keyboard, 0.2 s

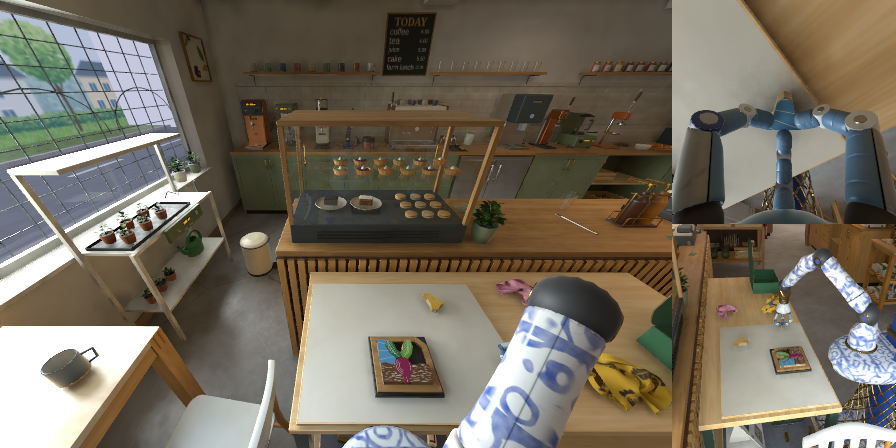R 551 748 347, 1 100 0, 35 0 -94, 20, tips 0 -21 133, 18 11 133, -10 6 132. Base. Camera 1581, 0 52 85, 100 0 0

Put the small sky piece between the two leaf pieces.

> a2 r16 w1 q3 x15 thumb 0 1 -1 middle 1 0 -1
